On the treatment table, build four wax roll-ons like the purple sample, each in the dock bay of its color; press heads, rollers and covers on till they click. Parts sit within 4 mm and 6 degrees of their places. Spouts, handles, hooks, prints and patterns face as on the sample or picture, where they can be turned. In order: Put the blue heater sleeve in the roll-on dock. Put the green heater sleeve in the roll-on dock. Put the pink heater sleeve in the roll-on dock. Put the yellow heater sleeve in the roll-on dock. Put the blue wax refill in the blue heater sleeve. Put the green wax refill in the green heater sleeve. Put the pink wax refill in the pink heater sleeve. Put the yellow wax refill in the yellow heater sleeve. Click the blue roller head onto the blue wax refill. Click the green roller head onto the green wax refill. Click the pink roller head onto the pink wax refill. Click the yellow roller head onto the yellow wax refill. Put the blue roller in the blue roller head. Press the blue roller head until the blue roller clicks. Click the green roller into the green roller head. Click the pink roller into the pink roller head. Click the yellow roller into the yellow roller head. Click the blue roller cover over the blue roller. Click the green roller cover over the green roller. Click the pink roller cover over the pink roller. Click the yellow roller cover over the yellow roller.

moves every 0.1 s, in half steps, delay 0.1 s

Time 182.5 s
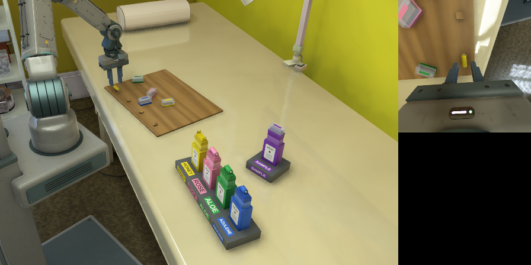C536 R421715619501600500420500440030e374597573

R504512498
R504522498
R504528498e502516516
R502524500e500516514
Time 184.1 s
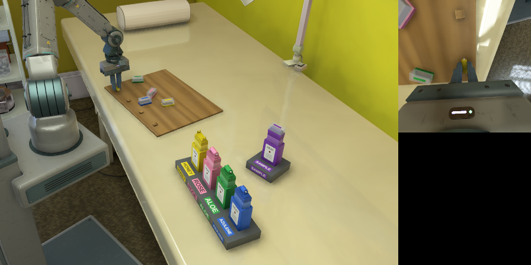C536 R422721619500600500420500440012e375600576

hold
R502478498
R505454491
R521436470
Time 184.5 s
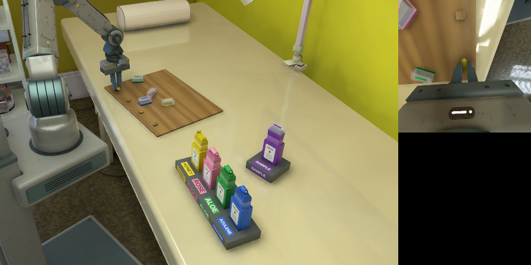C536 R422720619500600500420500440012e375600576

R540434445500502500500
R554440426500504500500
R559450417498504500500e527458451
R561458415498504500500e529462453
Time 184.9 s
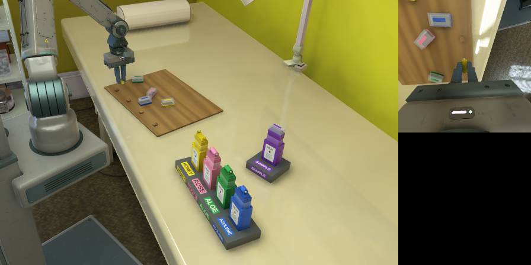C536 R430706607500600501419500441012e378590566

R563458415498504500500e531464452
R563458415500504500500e533464450
R563458415500504500500
R563460413498506500500
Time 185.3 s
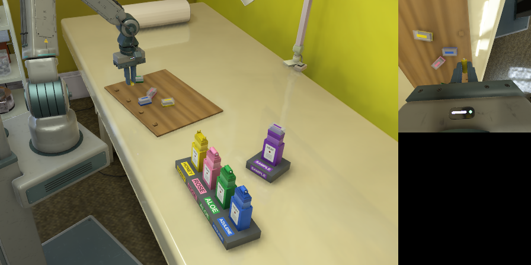C536 R443697589500600501418500443012e385582555

R563460413
R563462413500504498500
R563466413500504498500
R563468411498506500500
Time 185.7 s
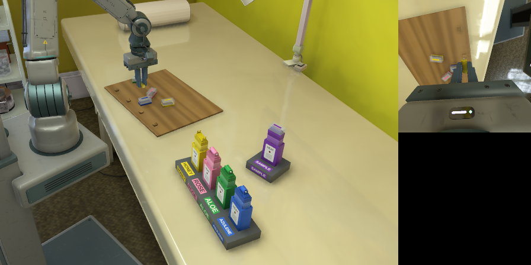C536 R455689571500600501416500446012e392576544

R565470411498506500500
R565474411
R565476411500504498500e529498487
R567480410500504500500
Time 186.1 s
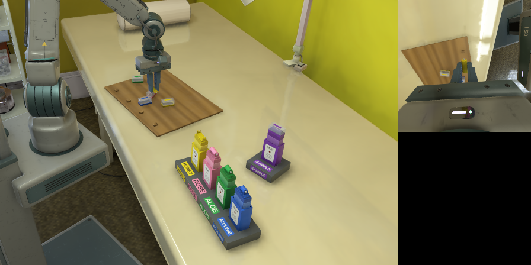C536 R467683555500600500414500449012e398573536

R567482410498506500500
R567484408
R565486409500504498500
R565490409500506498500
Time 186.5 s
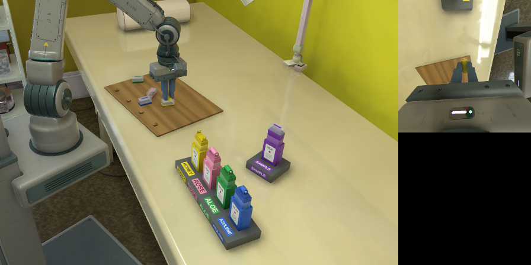C536 R482679534499600500412499452012e406574536

R567492408
R568492408498504500500
R567492408500504500500
R567492408500504500500
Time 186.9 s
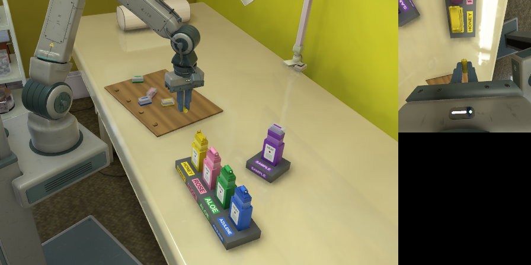C536 R496677515500600500411500455012e419577537

R563496413500504498500
R549506430
R533514452500502498500
R516512476500502500500
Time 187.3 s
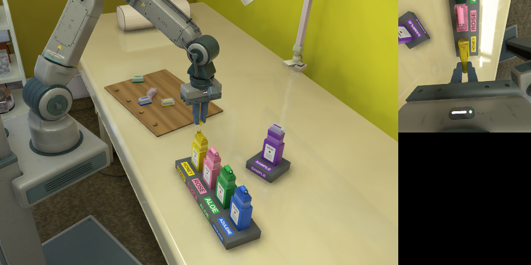C536 R507678498500600500410500457012e434582535

hold
hold
hold
R500500500
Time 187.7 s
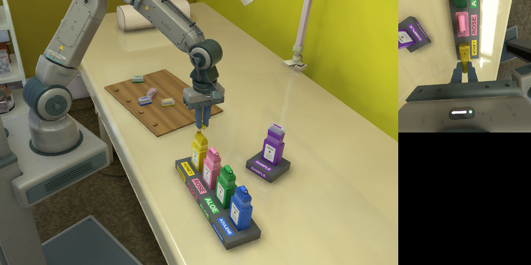C536 R508679497500600500410500457012e438584534

hold
R500506500
R500518498e509508509
R500524498
R502524500
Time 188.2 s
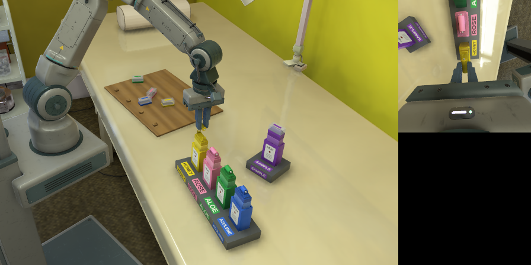C536 R508680497500600500410500457012e438584535

R500520500
R500518500
R500518500
R500520500
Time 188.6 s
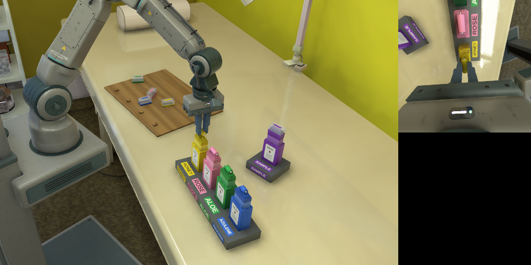C536 R508684496500600500409500458012e441586536

R500518500
R500516500
R500518500
hold
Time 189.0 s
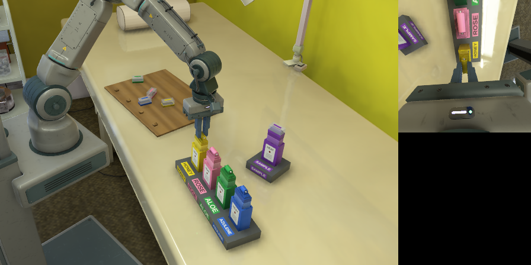C536 R508687496500600500410500457012e442587536

R500512502
R500504502
R500500500
hold
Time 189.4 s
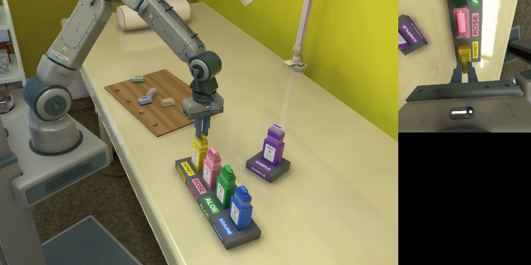C536 R509687497500600500410500457012e442587536

R500500500
hold
hold
R500500500500500500518
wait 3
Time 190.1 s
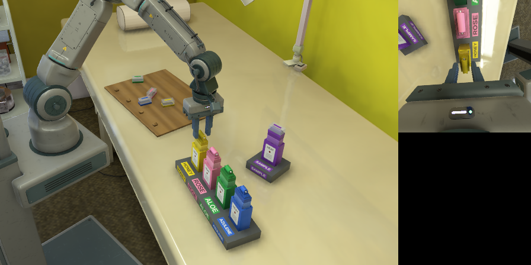C536 R508687497500600500410500457030e442587536

R500488502
R498466504500498500500
R486456524500492500500
R468464556500480500500
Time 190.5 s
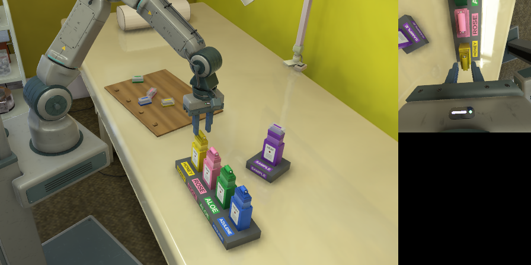C536 R508683497500600500410500457030e440586536

R456480577500470500500
R454494579500464500500
R458504575500462500500
R458508577500462500500e452484503
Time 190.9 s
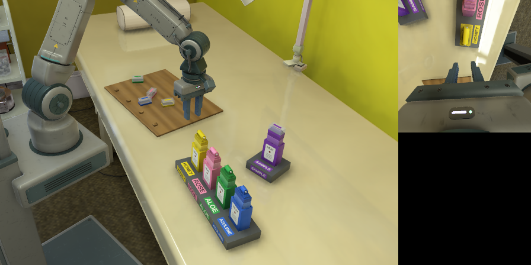C536 R500679512500600500421500438030e427579536

R456508577500462500500
R456510577500462500500
R458512575500462500500
R460514575500462500500
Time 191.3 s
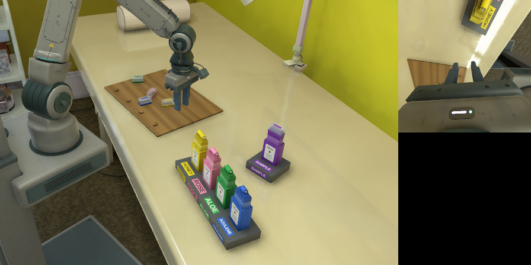C536 R492681526500600500439500421030e418576535

R458516577500462502500
R456518577500462502500
R458520575500462500511
R458524575500462500500
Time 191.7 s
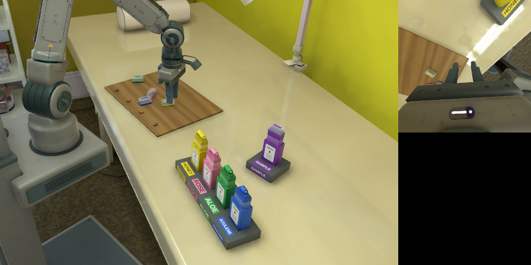C536 R482685544500600500466500406030e412574535

R458528577500462500500
R458530577500462500500
R456532577502462500500
R456536575502462502500
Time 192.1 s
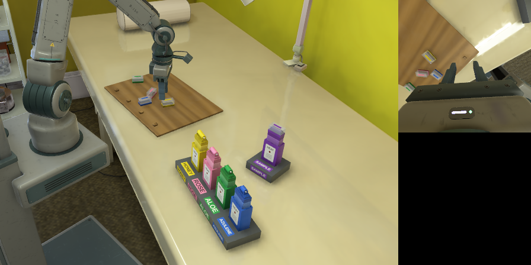C536 R474691560500600499492499400041e409575538

R458538575500462500500
R460540575500462500500
R458540577500462500500e493520547
R458542575500462500500e493524549
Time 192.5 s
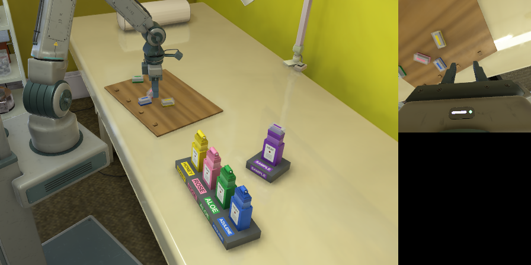C536 R465699575500600500520499402041e409578546

R456542577502464500500
R456544579502466500500
R463544568500472500500
R471544551500482500500
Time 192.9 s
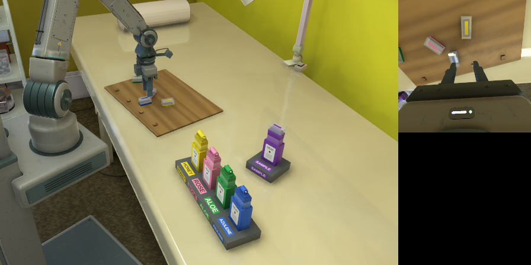C536 R456708591500600500544500410041e408583556

R483532528502490502500
R495516509
hold
hold
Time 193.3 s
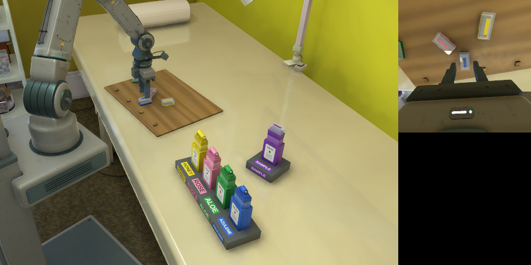C536 R453713596500600500550500413041e409587561

R500498500
R500508500
R500524500
R500536498
R500536500
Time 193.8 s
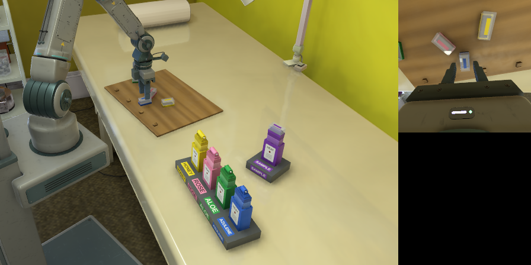C536 R453715596500600500550500413041e410588563

R500528500
R500518500
R500508500
hold
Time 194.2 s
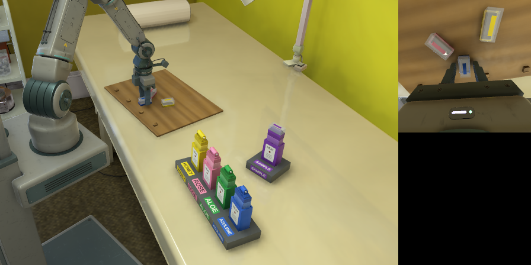C536 R453721596500600500550500413041e412591566

hold
R500500500500500498478
hold
hold
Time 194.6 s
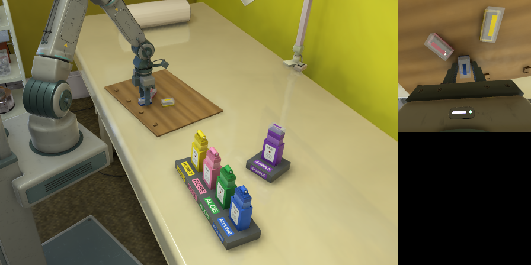C536 R453722596500600500550500413024e412591566

hold
R502500500500500500494
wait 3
R500478496500502500500
R505452489
